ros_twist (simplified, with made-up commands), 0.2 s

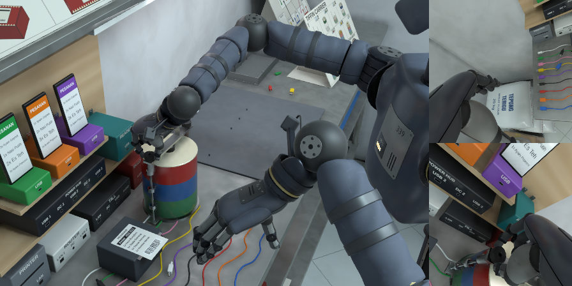R 633 -196 223, -3 -13 -99, 80 -60 6, 10, tips 7 29 123, 19 63 125, 6 45 62, -10 43 56, -22 42 51. L 476 271 374, 0 0 -100, -100 0 0, 96, tips 15 12 123, 21 -106 124, 4 -106 125, -13 -107 122, -28 -104 102. Base. Camera 575 861 973, -8 -82 -56, -100 8 2

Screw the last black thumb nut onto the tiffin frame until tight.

right_twist: {linear: {x: 0.000, y: 0.000, z: 0.000}, angular: {x: 0.00, y: 0.00, z: 0.00}}
right_gripper: {position: 0.013}
right_thumb: {thumb_x: 0.002, thumb_y: -0.019, thumb_z: 0.001}
right_index: {index_x: -0.001, index_y: 0.023, index_z: 0.001}
right_middle: {middle_x: 0.000, middle_y: 0.000, middle_z: 0.000}
right_ring: {ring_x: 0.000, ring_y: 0.000, ring_z: 0.000}
right_little: {little_x: 0.000, little_y: 0.000, little_z: 0.000}
left_twist: {linear: {x: 0.000, y: 0.000, z: 0.000}, angular: {x: 0.00, y: 0.00, z: 0.00}}
left_gripper: {position: 0.096}
left_thumb: {thumb_x: 0.000, thumb_y: 0.000, thumb_z: 0.000}
left_index: {index_x: 0.000, index_y: 0.000, index_z: 0.000}
left_middle: {middle_x: 0.000, middle_y: 0.000, middle_z: 0.000}
left_ring: {ring_x: 0.000, ring_y: 0.000, ring_z: 0.000}
left_little: {little_x: 0.000, little_y: 0.000, little_z: 0.000}
cmd_vel: {linear: {x: 0.000, y: 0.000}, angular: {z: 0.00}}
